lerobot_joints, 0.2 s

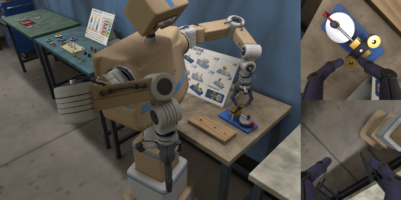R joints 139 55 -122 125 -83 27 29, 305 -359 1157, 0 0 -100, -57 82 0, 80, tips 0 -49 146, 0 48 147. L joints 92 66 -110 116 -73 -8 165, 299 400 960, 0 0 -100, -90 -44 0, 29, tips 0 23 146, 0 -22 146. Torso joints 622. Base. Camera 604 -813 1794, -50 67 -55, 82 57 -7
{"right_j1.pos": 139.0, "right_j2.pos": 55.2, "right_j3.pos": -122.3, "right_j4.pos": 125.2, "right_j5.pos": -83.1, "right_j6.pos": 26.7, "right_j7.pos": 28.8, "right_grip.pos": 64, "right_thumb_x.pos": 0.0, "right_thumb_y.pos": -48.7, "right_thumb_z.pos": 145.9, "right_index_x.pos": 0.0, "right_index_y.pos": 48.0, "right_index_z.pos": 146.7, "left_j1.pos": 91.6, "left_j2.pos": 65.8, "left_j3.pos": -110.3, "left_j4.pos": 116.4, "left_j5.pos": -72.7, "left_j6.pos": -8.0, "left_j7.pos": 165.3, "left_grip.pos": 23, "left_thumb_x.pos": 0.0, "left_thumb_y.pos": 23.0, "left_thumb_z.pos": 146.2, "left_index_x.pos": 0.0, "left_index_y.pos": -22.5, "left_index_z.pos": 146.4, "t1.pos": 621.8, "forward.pos": 0.0, "left.pos": 0.0, "turn_left.pos": 0.0}

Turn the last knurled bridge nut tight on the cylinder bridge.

{"right_j1.pos": 139.0, "right_j2.pos": 55.2, "right_j3.pos": -122.3, "right_j4.pos": 125.2, "right_j5.pos": -83.1, "right_j6.pos": 26.7, "right_j7.pos": 28.8, "right_grip.pos": 64, "right_thumb_x.pos": 0.0, "right_thumb_y.pos": -48.8, "right_thumb_z.pos": 145.9, "right_index_x.pos": 0.0, "right_index_y.pos": 48.4, "right_index_z.pos": 146.6, "left_j1.pos": 91.6, "left_j2.pos": 66.2, "left_j3.pos": -110.2, "left_j4.pos": 116.7, "left_j5.pos": -72.4, "left_j6.pos": -8.3, "left_j7.pos": 164.8, "left_grip.pos": 16, "left_thumb_x.pos": 0.0, "left_thumb_y.pos": 18.1, "left_thumb_z.pos": 146.2, "left_index_x.pos": 0.0, "left_index_y.pos": -17.5, "left_index_z.pos": 146.4, "t1.pos": 621.9, "forward.pos": 0.0, "left.pos": 0.0, "turn_left.pos": 0.0}
